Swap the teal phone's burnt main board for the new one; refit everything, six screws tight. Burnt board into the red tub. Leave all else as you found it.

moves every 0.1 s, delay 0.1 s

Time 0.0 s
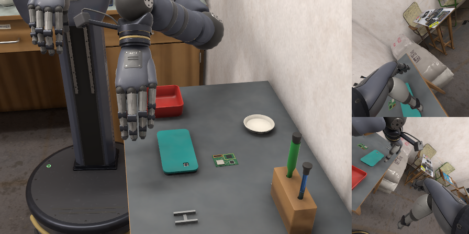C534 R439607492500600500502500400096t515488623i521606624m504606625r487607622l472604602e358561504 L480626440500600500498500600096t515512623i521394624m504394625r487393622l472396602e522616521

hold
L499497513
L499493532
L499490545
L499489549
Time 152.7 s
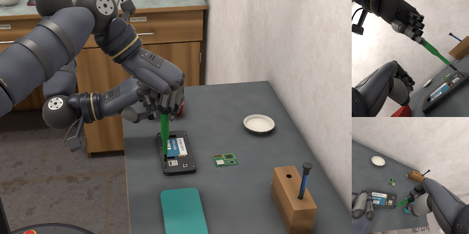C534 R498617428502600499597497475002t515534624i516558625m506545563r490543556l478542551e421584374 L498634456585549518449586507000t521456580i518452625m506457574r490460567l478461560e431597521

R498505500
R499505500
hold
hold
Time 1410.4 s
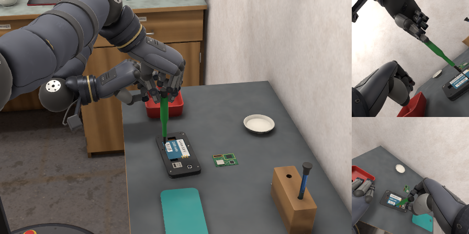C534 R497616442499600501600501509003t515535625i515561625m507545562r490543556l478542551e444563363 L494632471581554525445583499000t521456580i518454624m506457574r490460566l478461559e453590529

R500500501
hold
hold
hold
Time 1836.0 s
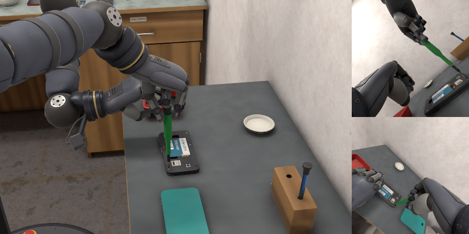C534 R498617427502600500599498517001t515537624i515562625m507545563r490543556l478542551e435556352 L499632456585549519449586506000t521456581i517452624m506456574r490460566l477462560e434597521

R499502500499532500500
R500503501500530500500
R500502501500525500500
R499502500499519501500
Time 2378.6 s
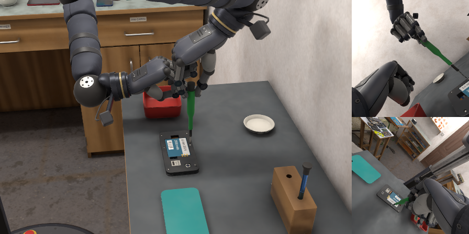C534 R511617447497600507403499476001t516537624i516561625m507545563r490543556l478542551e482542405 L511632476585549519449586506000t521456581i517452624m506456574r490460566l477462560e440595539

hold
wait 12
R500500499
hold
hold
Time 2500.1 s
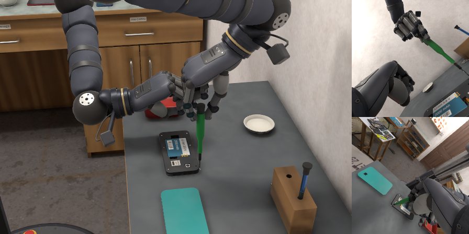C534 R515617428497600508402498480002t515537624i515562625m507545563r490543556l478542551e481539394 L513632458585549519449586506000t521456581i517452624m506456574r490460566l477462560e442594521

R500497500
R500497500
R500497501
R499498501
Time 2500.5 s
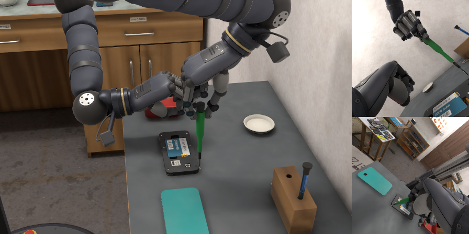C534 R515616427497600508402498480002t515537624i515562625m507545563r490543556l478542551e481539394 L513632458585549519449586506000t521456581i517452624m506456574r490460566l477462560e442594521

R498499502
R496499503
R495500504
R496500504
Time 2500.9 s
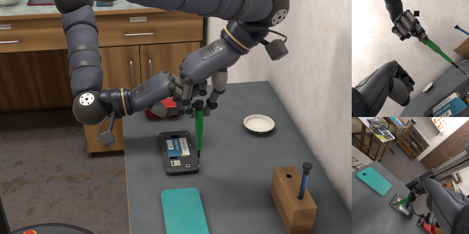C534 R514616428497600508402498479002t515537624i515562625m507545563r490543556l478542551e480539393 L513632458585549519449586506000t521456581i517452624m506456574r490460566l477462560e442594521

R497501503
R499501502
hold
R500500501
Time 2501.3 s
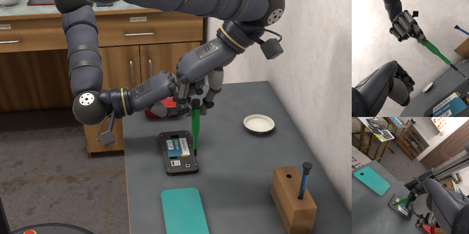C534 R513616430497600508402498480002t515537624i515562625m507545563r490543556l478542551e480539393 L513632458585549519449586506000t521456581i517452624m506456574r490460566l477462560e442594521

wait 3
R500500500
R500501500
hold
R500501500
hold
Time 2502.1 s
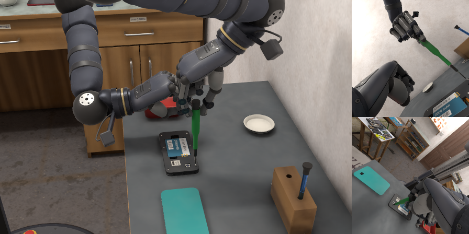C534 R513616430497600508402498480002t515537624i515562625m507545563r490543556l478542551e480539393 L513632458585549519449586506000t521456581i517452624m506456574r490460566l477462560e442594521

R500501500
hold
hold
R499500500
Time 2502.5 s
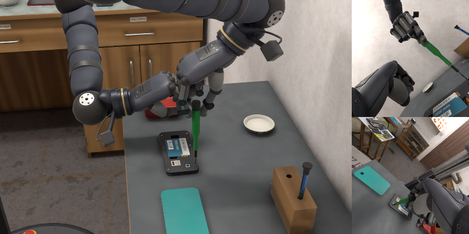C534 R513617430497600508402498480002t515537624i515562625m507545563r490543556l478542551e480540394 L513632458585549519449586506000t521456581i517452624m506456574r490460566l477462560e442594521

hold
hold
hold
R501500501
hold
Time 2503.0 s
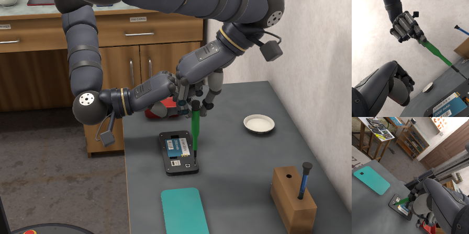C534 R513617430497600508402498480002t515537624i515562625m507545563r490543556l478542551e480540394 L513632458585549519449586506000t521456581i517452624m506456574r490460566l477462560e442594521

hold
R500501500
hold
Rt500508498i502490497
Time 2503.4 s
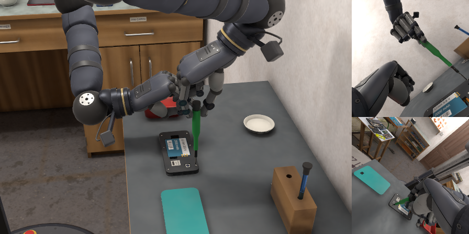C534 R513617430497600508402498480002t515537624i515562625m507545563r490543556l478542551e480540394 L513632458585549519449586506000t521456581i517452624m506456574r490460566l477462560e442594521

R499500501
hold
hold
hold
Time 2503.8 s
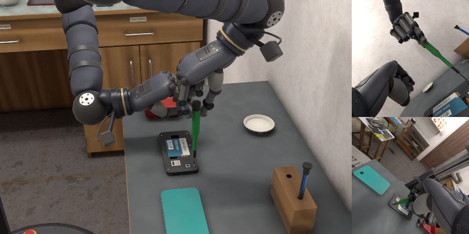C534 R513617430497600508402498480002t515536625i516562625m507545563r490543556l478542551e480540394 L513632458585549519449586506000t521456581i517452624m506456574r490460566l477462560e442594521

hold
hold
hold
hold
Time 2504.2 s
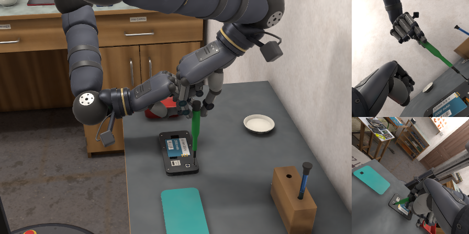C534 R513617430497600508402498480002t515536625i516562625m507545563r490543556l478542551e480540394 L513632458585549519449586506000t521456581i517452624m506456574r490460566l477462560e442594521

hold
hold
hold
hold
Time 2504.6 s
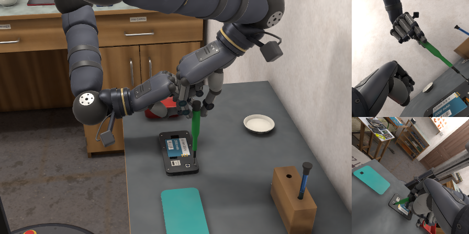C534 R513617430497600508402498480002t515536625i516562625m507545563r490543556l478542551e480540394 L513632458585549519449586506000t521456581i517452624m506456574r490460566l477462560e442594521

hold
Rt501510497i501491497
hold
hold
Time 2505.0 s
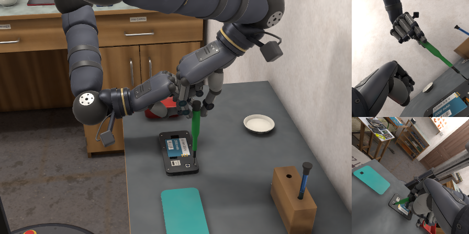C534 R513617430497600508402498480002t515536625i516562625m507545563r490543556l478542551e480540394 L513632458585549519449586506000t521456581i517452624m506456574r490460566l477462560e442594521

hold
hold
hold
hold
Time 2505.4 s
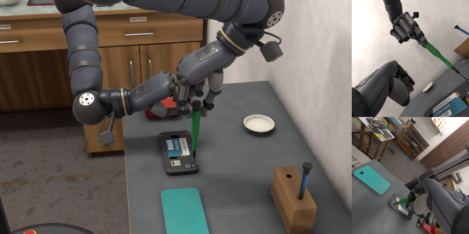C534 R513617430497600508402498480002t515536625i516562625m507545563r490543556l478542551e480540394 L513632458585549519449586506000t521456581i517452624m506456574r490460566l477462560e442594521

hold
hold
hold
hold
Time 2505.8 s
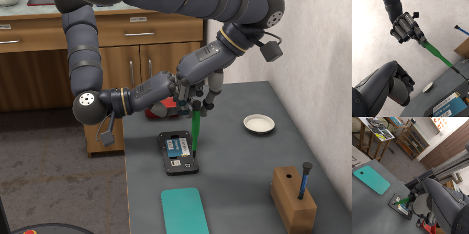C534 R513617430497600508402498480002t515536625i516562625m507545563r490543556l478542551e480540394 L513632458585549519449586506000t521456581i517452624m506456574r490460566l477462560e442594521

hold
hold
hold
hold
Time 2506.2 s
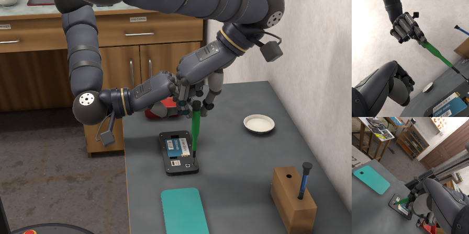C534 R513617430497600508402498480002t515536625i516562625m507545563r490543556l478542551e480540394 L513632458585549519449586506000t521456581i517452624m506456574r490460566l477462560e442594521

hold
hold
hold
hold
hold
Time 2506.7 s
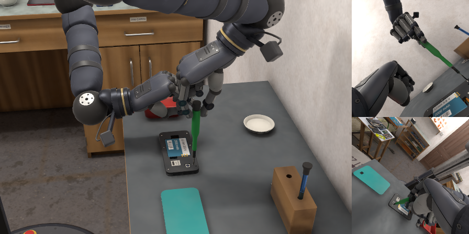C534 R513617430497600508402498480002t515536625i516562625m507545563r490543556l478542551e480540394 L513632458585549519449586506000t521456581i517452624m506456574r490460566l477462560e442594521

Rt502510497
hold
hold
hold
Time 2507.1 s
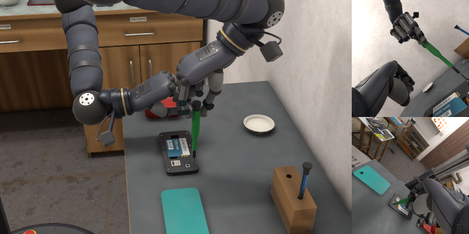C534 R513617430497600508402498480002t515536625i516562625m507545563r490543556l478542551e480540394 L513632458585549519449586506000t521456581i517452624m506456574r490460566l477462560e442594521

hold
hold
hold
hold
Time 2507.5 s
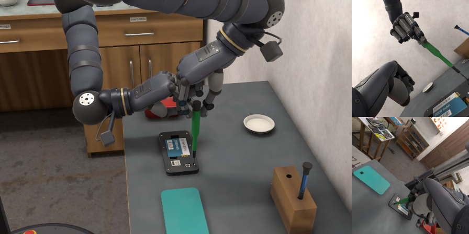C534 R513617430497600508402498480002t516536625i516562625m507545563r490543556l478542551e480540394 L513632458585549519449586506000t521456581i517452624m506456574r490460566l477462560e442594521

hold
hold
hold
hold
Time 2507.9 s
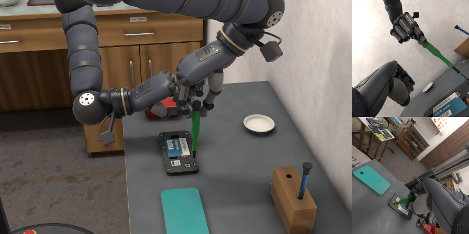C534 R513617430497600508402498480002t516536625i516562625m507545563r490543556l478542551e480540394 L513632458585549519449586506000t521456581i517452624m506456574r490460566l477462560e442594521

hold
hold
hold
hold
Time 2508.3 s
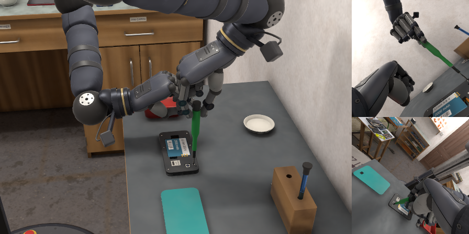C534 R513617430497600508402498480002t516536625i516562625m507545563r490543556l478542551e480540394 L513632458585549519449586506000t521456581i517452624m506456574r490460566l477462560e442594521

hold
hold
hold
hold
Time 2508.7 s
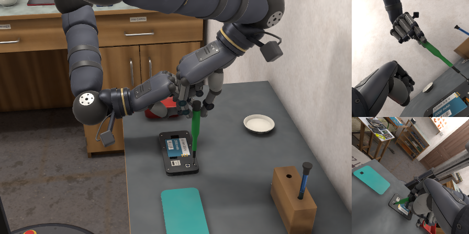C534 R513617430497600508402498480002t516536625i516562625m507545563r490543556l478542551e480540394 L513632458585549519449586506000t521456581i517452624m506456574r490460566l477462560e442594521

hold
hold
hold
hold
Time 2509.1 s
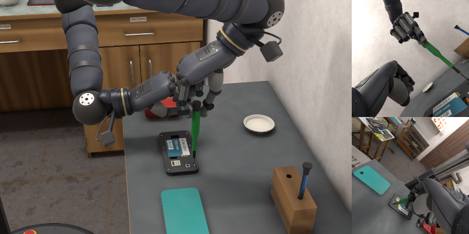C534 R513617430497600508402498480002t516536625i516562625m507545563r490543556l478542551e480540394 L513632458585549519449586506000t521456581i517452624m506456574r490460566l477462560e442594521

hold
hold
R500499500
hold
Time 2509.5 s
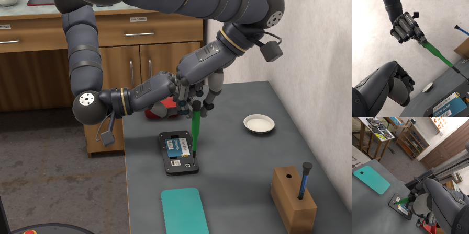C534 R513617430497600508402498480002t516536625i516562625m507545563r490543556l478542551e480540394 L513632458585549519449586506000t521456581i517452624m506456574r490460566l477462560e442594521

R500499500
R500499500
hold
R500499500
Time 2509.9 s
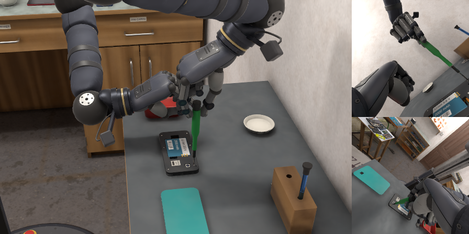C534 R513617430497600508402498480002t516536625i516562625m507545563r490543556l478542551e480540394 L513632458585549519449586506000t521456581i517452624m506456574r490460566l477462560e442594521

hold
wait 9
R498499500500500499500
R496498500500501498500
R497498500500507498500
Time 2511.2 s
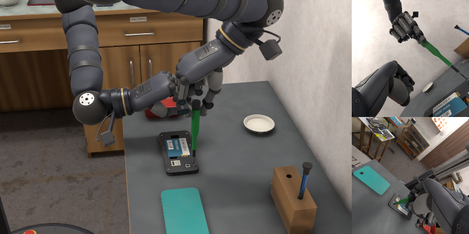C534 R512617430498600508402500480002t516536625i516562625m507545563r490543556l478542551e480539392 L513632458585549519449586506000t521456581i517452624m506456574r490460566l477462560e442594521

R499498500500514499500
R501499499501522500500e496499488
R501499499501529500500i501492498
R501500499500532500500
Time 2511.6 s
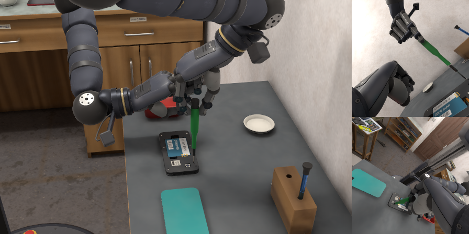C534 R512616430501600508400501505002t516536625i516562625m507545563r490543556l478542551e479539389 L513632458585549519449586506000t521456581i517452624m506456574r490460566l477462560e442594521

R500500499500532500500
R500500499500532500500
R500499500500533500500e486500475
R499500500500533500500
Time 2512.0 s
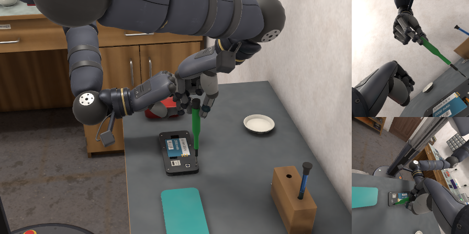C534 R513616430505600506414501551002t516536625i516562625m507545563r490543556l478542551e473541379 L513632458585549519449586506000t521456581i517452624m506456574r490460566l477462560e442594521

R500500499501532500500
R500500499501532500500
R500499499500532500500e482496476
R499500500500532500500
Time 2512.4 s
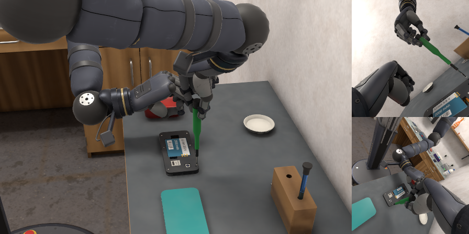C534 R513616429507600504447501585002t516536625i516562625m507545563r490543556l478542551e466541369 L513632458585549519449586506000t521456581i517452624m506456574r490460566l477462560e442594521

R500500500500532500500
R500500500500533500500
R500499500500533499500e484491482
R500499500500532499500
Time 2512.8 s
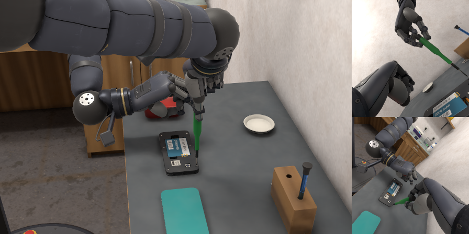C534 R513616429508600499493501600002t516536625i516562625m507545563r490543556l478542551e458539360 L513632458585549519449586506000t521456581i517452624m506456574r490460566l477462560e442594521

R500500500500531500500
R500500500501526500500e496488493
R501499501501519500500
R501500500500510500500
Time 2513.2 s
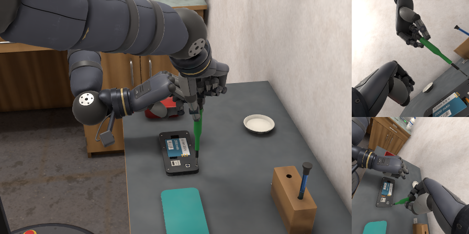C534 R513616429508600497534500594002t516536625i516562625m507545563r490543556l478542551e455534355 L513632458585549519449586506000t521456581i517452624m506456574r490460566l477462560e442594521

R500501500500504500500
hold
hold
hold
hold
